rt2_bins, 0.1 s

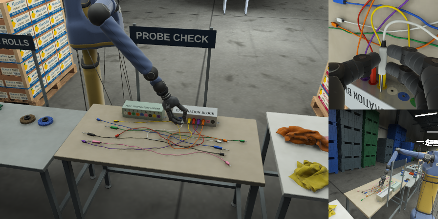R 476 -966 108, 50 -20 -84, -79 29 -54, 7, tips 0 -16 175, 15 14 177, -15 14 177. Base. Camera 144 -2406 1123, 13 83 -54, 99 -15 0

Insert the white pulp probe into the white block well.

0 129 130 122 128 128 128 255 128 128 128 128 128 128 128 128 128 128 128 128
